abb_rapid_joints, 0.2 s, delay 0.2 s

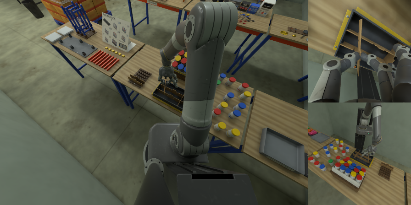R joints -3 32 6 110 -22 49 100, 553 59 142, -5 -5 -100, -12 -99 6, 0, tips 0 -11 175, 30 95 176, 0 10 178, -30 96 176. Torso joints 869. Base. Camera 3 157 858, 45 0 -89, 0 -100 0
MoveAbsJ [-2.8,31.9,6.5,110.1,-21.7,48.6,99.6], vmax, fine, tool0;
g_MoveTo 0.0;
Set_thumb [0.0,-10.6,175.3];
Set_index [30.3,95.1,175.9];
Set_middle [0.0,9.8,177.6];
Set_ring [-30.3,95.7,176.3];
Set_torso [869.0];
Set_base [0.0,0.0,0.0];

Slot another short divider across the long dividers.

MoveAbsJ [0.5,28.2,1.6,117.1,-17.6,46.2,106.1], vmax, fine, tool0;
Set_thumb [0.0,6.6,167.0];
Set_index [30.3,94.8,176.0];
Set_middle [0.0,-17.4,163.2];
Set_ring [-30.3,95.6,176.3];
